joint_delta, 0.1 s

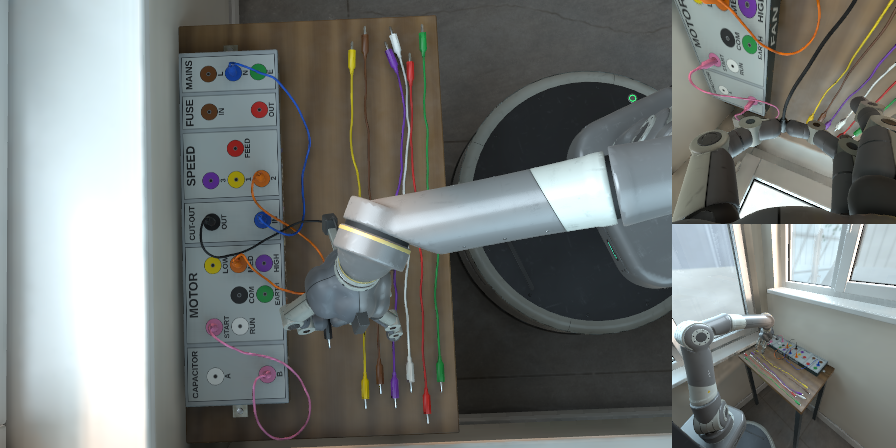R joints -32 12 -46 101 15 65 148, 638 -1 130, 36 24 -90, -92 27 -30, 5, tips 0 -16 158, 30 95 176, 0 13 161, -30 95 176. Torso joints 506. Base. Camera 614 12 1373, -4 -11 -99, -90 43 -1

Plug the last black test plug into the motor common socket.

R442486488479378452542495t500517489i500499500m500473481r500500500
